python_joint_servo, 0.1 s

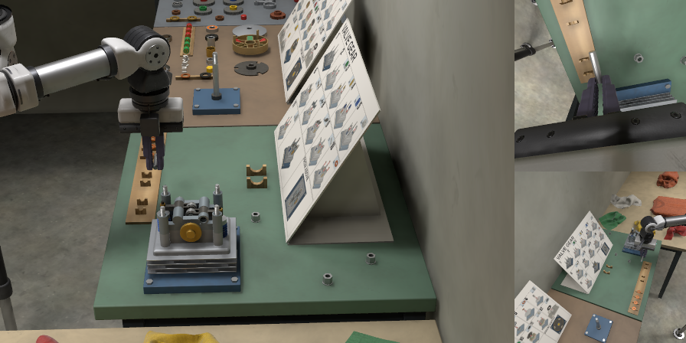R joints 93 102 -78 124 -73 93 -58, 577 -183 109, -1 1 -100, 100 1 -1, 8. Torso joints 584. Base. Camera 749 -1532 890, 1 86 -51, 100 -2 -1
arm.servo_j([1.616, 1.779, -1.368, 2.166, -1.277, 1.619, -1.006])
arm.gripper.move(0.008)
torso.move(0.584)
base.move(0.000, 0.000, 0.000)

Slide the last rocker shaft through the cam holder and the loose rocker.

arm.servo_j([1.618, 1.798, -1.342, 2.021, -1.262, 1.675, -1.138])
arm.gripper.move(0.000)
